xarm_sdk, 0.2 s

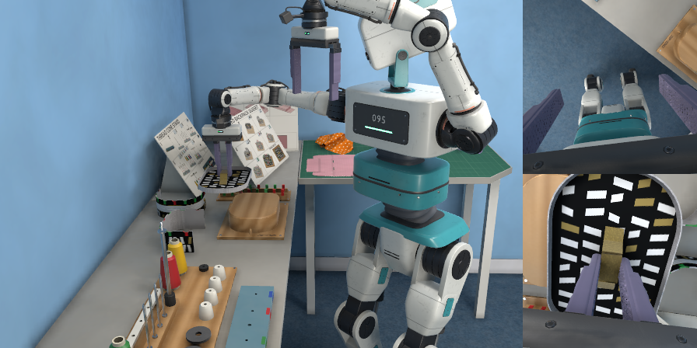R 379 -476 189, 0 0 -100, 71 -70 0, 24. L 371 -32 522, 0 0 -100, 0 -100 0, 128. Base. Camera 1321 965 790, -57 -75 -34, -78 62 -4
right.set_servo_cartesian([378.6, -476.2, 189.4, 179.8, -0.1, 45.4])
right.set_gripper_position(159)
left.set_servo_cartesian([371.0, -32.4, 522.4, 179.9, -0.1, 0.0])
left.set_gripper_position(850)
base.move(0.0, 0.0, 0.0)

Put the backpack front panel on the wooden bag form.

right.set_servo_cartesian([371.9, -469.6, 183.4, 179.9, -0.1, 45.3])
right.set_gripper_position(3)
left.set_servo_cartesian([371.0, -32.4, 522.3, 179.9, 0.0, 0.0])
